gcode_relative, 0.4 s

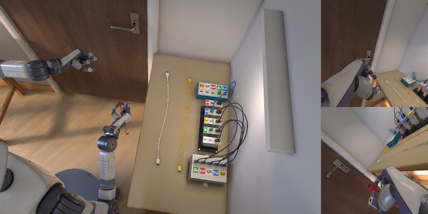R 583 -90 843, 70 71 -11, 71 -70 1, 4, tips 17 32 107, 18 57 109, 7 45 62, -10 43 56, -22 42 51. L 597 21 1093, 34 -74 -58, -94 -27 -21, 10, tips 15 -29 124, 15 -64 125, 7 -44 74, -10 -40 66, -21 -39 60. Base. Camera 205 -489 2000, 37 17 -91, 49 -87 4

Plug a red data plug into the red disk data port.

T1 G91 G1 X-0.1 Y-0.1 Z0.5 A0.0 B0.0 C0.0 S0.0
T2 G91 G1 X0.0 Y0.0 Z0.0 A0.0 B0.0 C0.0 S10.7
